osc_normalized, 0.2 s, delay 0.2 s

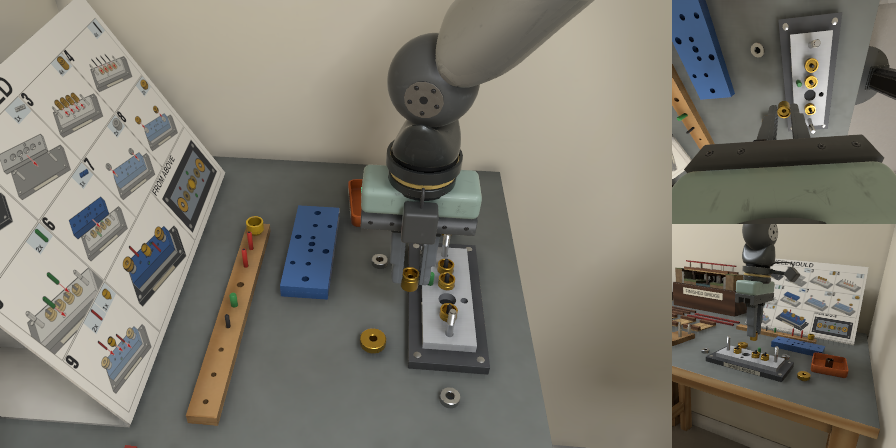R 509 -156 70, 0 0 -100, -100 0 0, 18. Base. Camera 546 321 532, 7 -76 -64, -100 -9 0

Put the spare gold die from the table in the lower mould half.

[-0.074, -0.010, -0.058, 0.000, 0.000, 0.000, 1.00, 0.000, 0.000, 0.000]
